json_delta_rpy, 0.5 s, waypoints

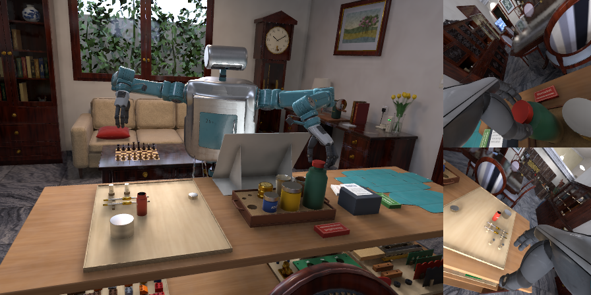R 468 -360 1093, 0 0 -100, 98 17 0, 67, tips 16 6 124, 24 87 125, 7 88 126. L 556 464 1036, 1 0 -100, -61 -79 0, 54, tips 15 -12 124, 24 -81 125, 6 -82 125. Base. Camera 1709 270 1391, -95 -15 -28, -17 98 6

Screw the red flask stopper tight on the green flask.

{"right": {"position": {"x": 0.3, "y": 0.0, "z": -0.3}, "rotation": {"roll": 0.1, "pitch": 0.0, "yaw": 0.0}, "grip": 0.70, "thumb": {"thumb_x": 0.0, "thumb_y": -0.9, "thumb_z": 0.0}, "index": {"index_x": -0.1, "index_y": -0.5, "index_z": 0.0}, "middle": {"middle_x": 0.0, "middle_y": 0.2, "middle_z": 0.0}}, "left": {"position": {"x": -0.4, "y": 2.0, "z": 0.2}, "rotation": {"roll": 0.3, "pitch": 0.2, "yaw": 57.8}, "grip": 0.46, "thumb": {"thumb_x": 0.0, "thumb_y": -5.0, "thumb_z": 0.0}, "index": {"index_x": 0.0, "index_y": 5.0, "index_z": 0.0}, "middle": {"middle_x": 0.0, "middle_y": 5.0, "middle_z": 0.0}}}
